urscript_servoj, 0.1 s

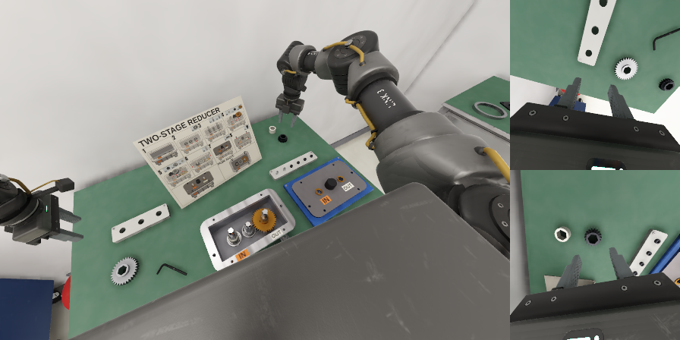R joints 95 26 -128 46 -66 28 -13, 657 -413 123, -1 0 -100, -79 -61 1, 52. L joints 110 57 -117 122 -75 4 75, 431 379 182, 0 0 -100, -98 -22 0, 51. Torso joints 794. Base. Camera 117 -27 658, 52 -22 -82, -38 -92 0
servoj([1.6579, 0.4527, -2.2322, 0.8021, -1.1551, 0.4816, -0.2302]) # right
rq_move(135) # right
servoj([1.9187, 0.9893, -2.0501, 2.1240, -1.3131, 0.0629, 1.3169]) # left
rq_move(138) # left
set_torso([0.794])
set_base([0.000, 0.000, 0.0000])

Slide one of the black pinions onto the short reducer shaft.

servoj([1.6450, 0.4265, -2.2518, 0.7449, -1.1488, 0.5102, -0.2441]) # right
set_base([0.000, 0.000, 0.0003])
